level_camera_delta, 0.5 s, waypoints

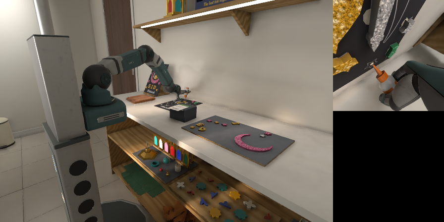R 175 315 1428, 93 10 36, -37 32 87, 7, tips 15 34 123, 21 55 124, 4 55 124. Base. Camera 379, -1 32 95, 100 2 0

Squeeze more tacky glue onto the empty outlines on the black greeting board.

R500487500500500500493t502510497i500491497m500500500 B500500500
